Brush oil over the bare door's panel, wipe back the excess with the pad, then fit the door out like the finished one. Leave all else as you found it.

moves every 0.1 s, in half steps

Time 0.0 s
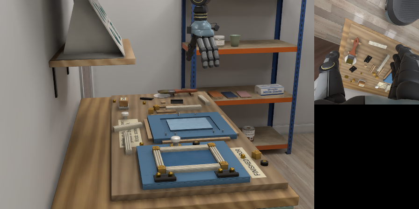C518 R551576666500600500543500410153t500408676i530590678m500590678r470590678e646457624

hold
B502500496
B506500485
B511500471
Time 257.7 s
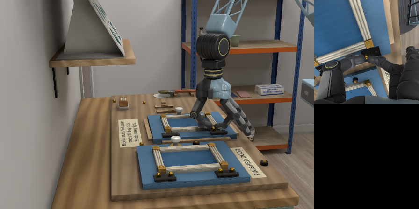C518 R550613543504600499596496471005t500484658i530613666m500512660r470613666e603456595

Rt500501499m500499499
R500498500t500501500m500499500
Rt500499500m500501500
R500498500
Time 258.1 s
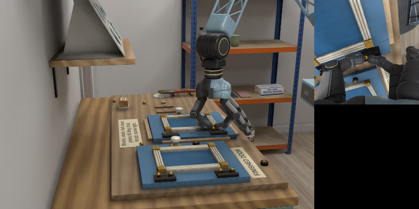C518 R550612543504600499596496471006t500483658i530613666m500512660r470613666e603456595

R502494501t500498500m500502500
R503490499499502497500t500498500m500502500
R510488495496510492500t500495500i500505496m500506500r500505496
R518488492496518488500t500495500i500508494m500507500r500509494
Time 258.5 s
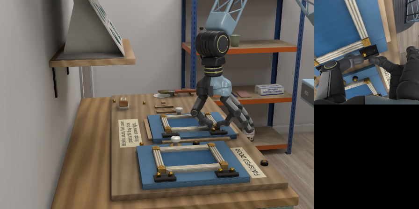C518 R551610542507600498594492466012t500480658i530615665m500516660r470615665e604456596

R523494489494522483500i500509493r500510493
R524500487492522482500i500507494r500507494
R518508492494516487500i500505496r500503497
R510514495496510492500r500503497
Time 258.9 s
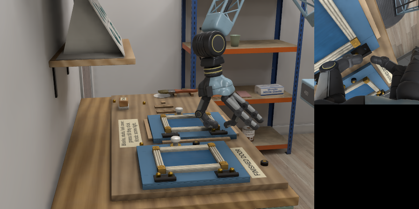C518 R556611540517598492587481454020t500478658i530624657m500520660r470620661e602458599

R505518498
R502520501
R503526499
R504530500r500504496
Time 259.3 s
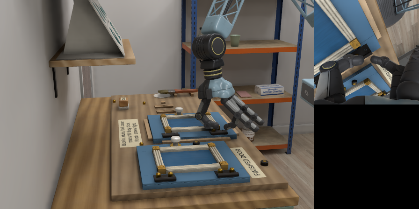C518 R555613540516598491586482453016t500481653i530625657m500520660r470622659e601459600

R505530498t500496506
R508530496t500494508
Rt500492510
Rt500491511
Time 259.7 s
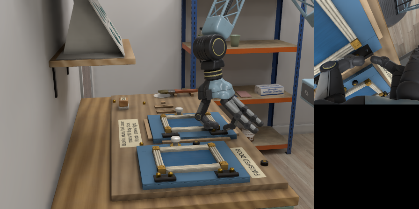C518 R555613540515599492586483453015t500483651i530625657m500520660r470622659e601459599

Rt500489512
Rt500488513
Rt500487514
R508524496t500486515
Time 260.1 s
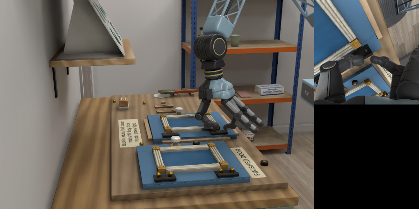C518 R555613540514599492586483453015t500482653i530625657m500520660r470622659e601459599

R508516496t500485516
R508502496t500484515
R504488500
R494474511498500495500t500487509e513494511
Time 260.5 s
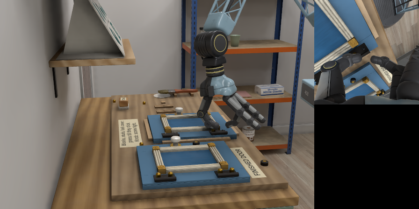C518 R556609540516598492586482453024t500473665i530625657m500520660r470622659e603457599

R480462527499504497500t500490504e523486513
R469460548501508498500t500499498e525488520
R456468567503510499500t500508492
R443478586502512501500t500510491
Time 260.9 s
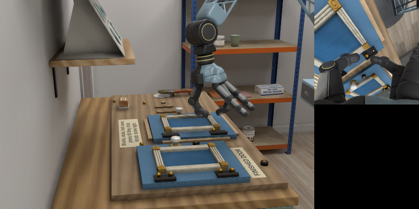C518 R548602552516598492583482447026t500471663i530625657m500520660r470622659e609455603

R434488597503516503500
R433494601505516504500
R433496601505516504500
R433500601505516504500
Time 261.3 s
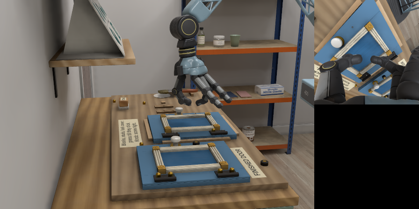C518 R534600574513599492576485437021t500477658i530625657m500520660r470622659e609457610

R432504603505518504500t500501500
R433506601505518504500
R433508601505516504500
R433510601505516504500
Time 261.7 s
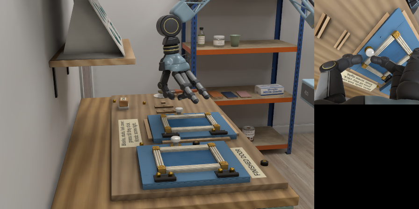C518 R519601596510599493568488428020t500477658i530625657m500520660r470622659e605463618

R433514601505516504500
R434518599504516506500
R434520599504516506500
R434522599504516506500
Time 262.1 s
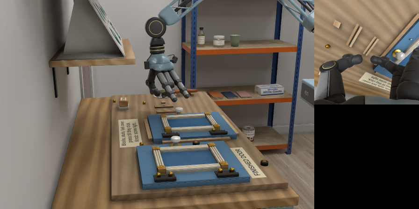C518 R504605619507600494559492420020t500477658i530625657m500520660r470622659e598472626

R434526597504516506500
R438528594504516506500
R443530586502516505500
R454528566503512503500
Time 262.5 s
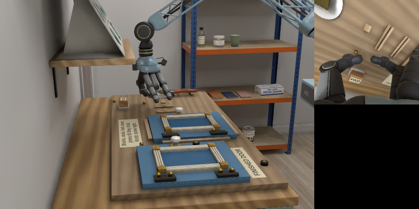C518 R492611638504600495549494413020t500477658i530625657m500520660r470622659e591484633

R468524546503508503500
R483514524
R493508508
hold
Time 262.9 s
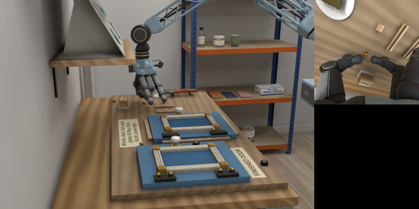C518 R488614643503600496547495412020t500477658i530625657m500520660r470622659e588490635

hold
hold
hold
R500504500
R500510500
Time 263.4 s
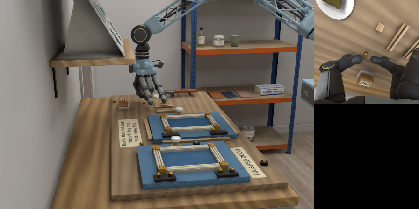C518 R488614643502600496547496412020t500477658i530625657m500520660r470622659e588490635

R500518500
R498522499
R501522498
R501520498
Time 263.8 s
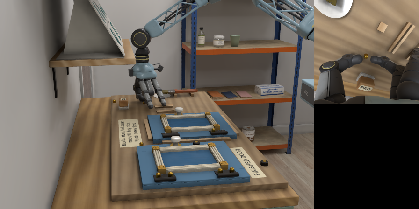C518 R488619643502600496547496412020t500477658i530625657m500520660r470622659e586492635

R500512500
R500506500
R500502500
hold
hold
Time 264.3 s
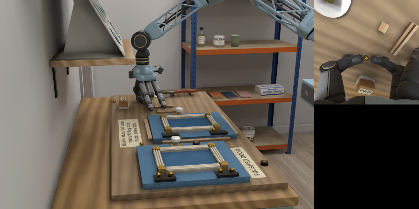C518 R488620643502600497547496412020t500478658i530625657m500520660r470622659e586493635

R500496500t500503500m500497500r500503497
R500490500t500504500m500495500
Rt500505500
Rt500504500m500495500
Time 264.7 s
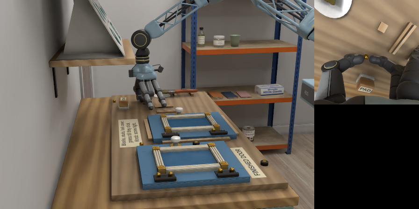C518 R488619643502600496547496412011t500481658i530625657m500516660r470621660e586492635

R500500500t500504500m500495500
Rt500503500m500495500
Rt500504500m500495500
Rt500500499m500499499r500503497
